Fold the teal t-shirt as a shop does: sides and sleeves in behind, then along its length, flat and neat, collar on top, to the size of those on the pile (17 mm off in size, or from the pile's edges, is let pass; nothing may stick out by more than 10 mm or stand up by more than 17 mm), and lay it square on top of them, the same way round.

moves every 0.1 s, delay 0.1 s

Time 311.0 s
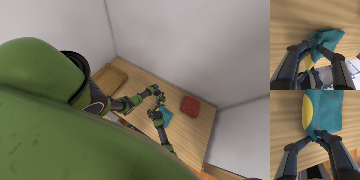C563 R550737297538592501574470440000t500489643i512505646m488503646e556657204 L569737325519594473581469449000t500509644i512493646m488493646e486651297

R493521504496500501500 L492521504501500497500
R494516503496500501500 L494516503
R496511501 L496510502501500498500
R497506501 L498506500
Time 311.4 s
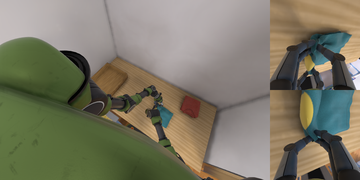C563 R548744299538592496574467442000t500489643i512505646m488503646e555657211 L566744327523594474580467450000t500509644i512493646m488493646e488650300

hold
hold
hold
R499499499500500501500t500519491m500484491 Lt500482490i500516492m500515493
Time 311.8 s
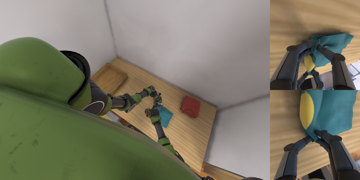C563 R547746299538593495575466442000t500489643i512505646m488503646e554657213 L566746327523594474579466450000t500509644i512493646m488493646e488650301

Rt500511495i500491495m500493495 L499498500501500501500t500490495i500508496m500507496
R499498499500500503500t500495500i500508499m500511499 L499497500502500502500t500506500i500492500m500492500
R499497500501500504500t500485502i500518500m500517500 L499497500502500503500t500517502i500481501m500482501
R499496500501500504500t500482502i500521500m500521501 L498497500503500503500t500519502i500480501m500481501
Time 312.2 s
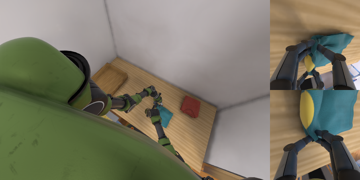C563 R547746299535593495575468442004t500487643i512509646m488507645e554657213 L566746327522594475580468449006t500512643i512490646m488489645e488650300

R498496500502499504500t500486502i500518501m500519501 L498496500503500503500i500485501m500485501
R498496500502499505500t500494501i500508501m500511501 L498496500503501503500t500506500i500494500m500494500
R498496499501499505500t500499500i500502500m500504500 L499496501503501503500t500501500
R499497499501500504500 L499497501503500503500
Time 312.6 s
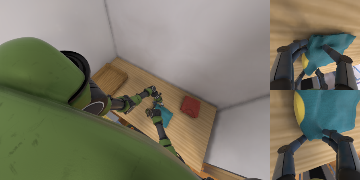C563 R546744300530595497577474443039t500471646i512528647m488527647e554657211 L565745328518596478581473448039t500529645i512473647m488472646e487651299

R499498500 L499497500502500502500
R499498500501500502500 L499497499
R499496500 L500496499501500501500
R500491499500499504500 L500492499503500502500
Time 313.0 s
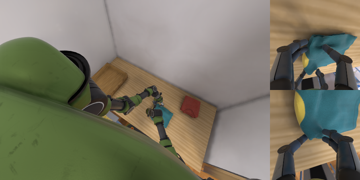C563 R546744300527596498578477442038t500472645i512527646m488527646e554657210 L565744328516597481581476447038t500528645i512473647m488473646e486651298

R500486498500499506500 L501486499505501504500
R502480496501499509500 L502480497506501506500
R503477494502498511500 L504476496508501507500
R508478491501499511500 L509477492507500507500
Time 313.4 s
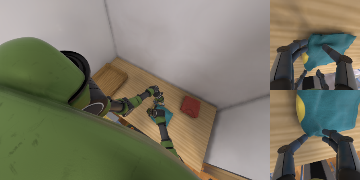C563 R546739299519598499581483443038t500472645i512527646m488527646e555657208 L566739328511598486582483445038t500528645i512473647m488473646e485652295

R514481488501499509500 L514480490506500505500
R519486485500500507500 L520485486505500504500
R523489483500500505500 L524489484504500503500
R524492481500500505500 L526491482504500503500
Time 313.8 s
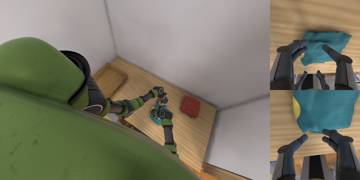C563 R551733296508600500583493444038t500472645i512527646m488527646e553656202 L571733325505600493583493444038t500528645i512473647m488473646e485653292

R525492480500500505500 L527492482504500503500
R525493479500500505500 L526493481504500503500
R525494480500500504500 L526494482503500502500
R525497480499500503500 L526496482502500501500
